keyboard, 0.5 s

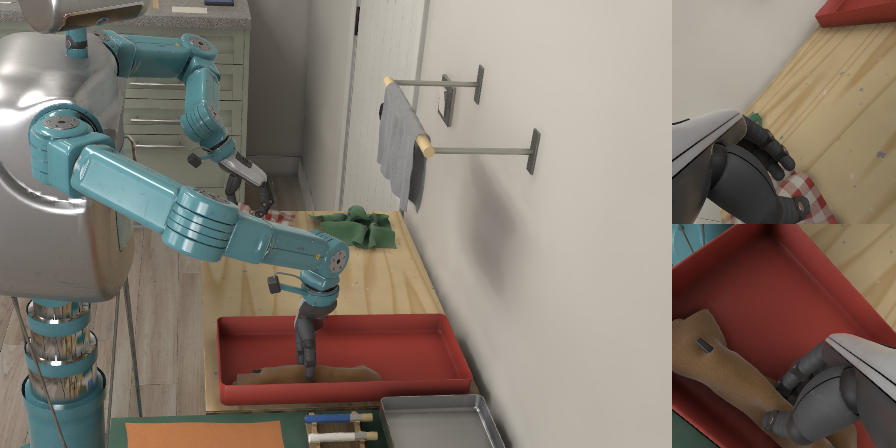R 26 988 1334, 9 80 -59, -12 60 79, 7, tips 15 34 124, 21 55 125, 4 57 125. L -121 927 1806, 0 100 0, -100 0 3, 29, tips 15 -25 124, 21 -69 125, 4 -69 125. Base. Camera 1019, 3 46 89, 100 -8 0

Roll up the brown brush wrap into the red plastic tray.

R> d2 f4 s7 k1 x1
